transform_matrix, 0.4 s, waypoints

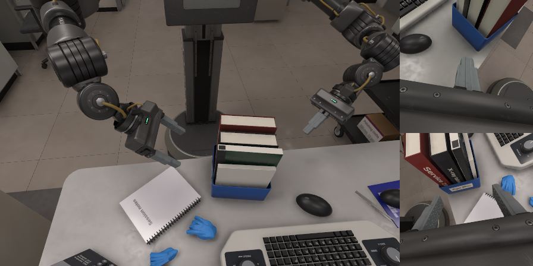R 688 -166 222, 10 71 -69, 98 -19 -5, 88. L 620 236 155, 35 -66 -67, -89 -46 0, 0. Camera 1016 -153 666, -63 8 -77, 12 99 1
right matrix: 0.162 0.981 0.103 0.688 0.676 -0.186 0.713 -0.166 0.719 -0.046 -0.693 0.222; gripper: 0.088
left matrix: 0.308 -0.886 0.347 0.620 -0.593 -0.464 -0.658 0.236 0.744 -0.004 -0.668 0.155; gripper: 0.000

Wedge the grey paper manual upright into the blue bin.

done
